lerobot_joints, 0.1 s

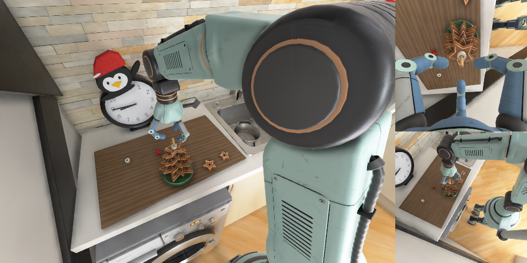R joints -6 8 96 -1 69 -134, 446 46 1139, 0 0 -100, -77 64 0, 49, tips 0 -33 133, 28 16 133, -28 16 132. Torso joints 282. Base. Camera 45 170 1539, 64 -36 -68, -49 -87 0
{"j1.pos": -6.2, "j2.pos": 8.1, "j3.pos": 95.5, "j4.pos": -0.9, "j5.pos": 69.2, "j6.pos": -133.8, "grip.pos": 34, "thumb_x.pos": 0.0, "thumb_y.pos": -32.6, "thumb_z.pos": 133.4, "index_x.pos": 27.8, "index_y.pos": 15.9, "index_z.pos": 132.7, "middle_x.pos": -28.0, "middle_y.pos": 16.2, "middle_z.pos": 132.3, "t1.pos": 282.1, "forward.pos": 0.0, "left.pos": 0.0, "turn_left.pos": 0.0}

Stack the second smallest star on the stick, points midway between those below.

{"j1.pos": -6.2, "j2.pos": 8.1, "j3.pos": 95.3, "j4.pos": -0.9, "j5.pos": 69.5, "j6.pos": -133.8, "grip.pos": 33, "thumb_x.pos": 0.0, "thumb_y.pos": -31.6, "thumb_z.pos": 132.2, "index_x.pos": 27.9, "index_y.pos": 15.8, "index_z.pos": 132.5, "middle_x.pos": -28.1, "middle_y.pos": 16.2, "middle_z.pos": 132.2, "t1.pos": 282.1, "forward.pos": 0.1, "left.pos": -0.1, "turn_left.pos": 0.0}
